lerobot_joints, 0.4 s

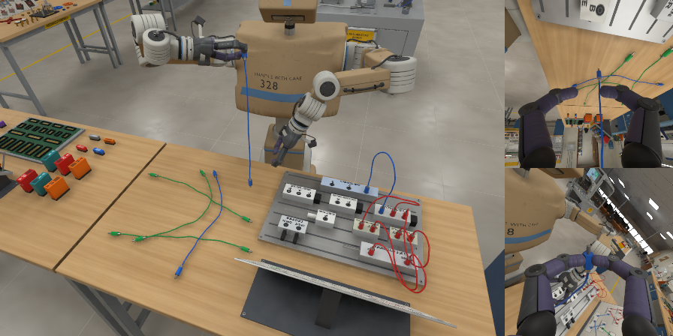R joints 112 35 -69 72 -57 76 121, 357 -90 528, -42 89 -20, 64 44 63, 7, tips 0 -12 129, 0 11 130. L joints 107 15 -98 99 -54 14 4, 386 -8 176, 2 -47 -88, 100 5 0, 30, tips 0 23 130, 0 -23 131. Torso joints 473. Base. Camera 1178 94 871, -72 -16 -68, -18 98 -4
{"right_j1.pos": 112.0, "right_j2.pos": 34.6, "right_j3.pos": -69.3, "right_j4.pos": 72.1, "right_j5.pos": -57.1, "right_j6.pos": 76.0, "right_j7.pos": 120.8, "right_grip.pos": 5, "right_thumb_x.pos": 0.0, "right_thumb_y.pos": -12.4, "right_thumb_z.pos": 129.0, "right_index_x.pos": 0.0, "right_index_y.pos": 10.8, "right_index_z.pos": 129.9, "left_j1.pos": 107.3, "left_j2.pos": 14.8, "left_j3.pos": -98.3, "left_j4.pos": 99.3, "left_j5.pos": -54.4, "left_j6.pos": 13.9, "left_j7.pos": 4.4, "left_grip.pos": 24, "left_thumb_x.pos": 0.0, "left_thumb_y.pos": 23.4, "left_thumb_z.pos": 130.2, "left_index_x.pos": 0.0, "left_index_y.pos": -23.2, "left_index_z.pos": 130.8, "t1.pos": 473.2, "forward.pos": 0.0, "left.pos": 0.0, "turn_left.pos": 0.0}

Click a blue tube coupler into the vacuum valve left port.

{"right_j1.pos": 111.7, "right_j2.pos": 34.5, "right_j3.pos": -68.8, "right_j4.pos": 72.3, "right_j5.pos": -57.1, "right_j6.pos": 75.5, "right_j7.pos": 121.0, "right_grip.pos": 0, "right_thumb_x.pos": 0.0, "right_thumb_y.pos": 1.6, "right_thumb_z.pos": 118.2, "right_index_x.pos": 0.0, "right_index_y.pos": -11.3, "right_index_z.pos": 113.0, "left_j1.pos": 108.3, "left_j2.pos": 15.1, "left_j3.pos": -99.9, "left_j4.pos": 99.6, "left_j5.pos": -52.9, "left_j6.pos": 14.5, "left_j7.pos": 4.4, "left_grip.pos": 24, "left_thumb_x.pos": 0.0, "left_thumb_y.pos": 23.3, "left_thumb_z.pos": 130.4, "left_index_x.pos": 0.0, "left_index_y.pos": -24.0, "left_index_z.pos": 130.8, "t1.pos": 473.5, "forward.pos": 0.0, "left.pos": 0.1, "turn_left.pos": 0.0}
